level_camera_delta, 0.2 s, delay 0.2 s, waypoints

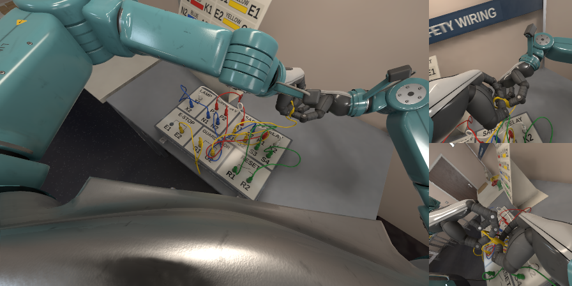R 194 309 234, -86 24 -45, -35 37 86, 1, tips 17 35 106, 18 57 108, 6 45 63. L 196 290 243, 43 89 -14, -53 12 -84, 0, tips 17 -37 106, 22 -53 108, 7 -45 63. Base. Camera 1353, 0 90 44, 100 0 0

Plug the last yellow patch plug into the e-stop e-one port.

R500500500501500499510t501493502i499509500m500499511 L500500500500501501500t501491495i499510494m500500500 B500501500
